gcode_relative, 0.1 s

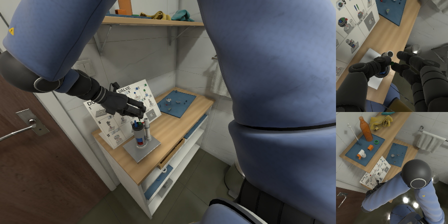R 580 -107 236, 16 -62 -77, -64 -66 40, 5, tips 0 -13 177, 15 20 178, -15 8 177. Base. Head -27 37. Camera 133 -42 569, 71 -36 -60, -46 -89 0

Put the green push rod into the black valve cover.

G91 G1 X0.4 Y-0.5 Z-1.3 A0.3 B-0.6 C0.0 S0.0
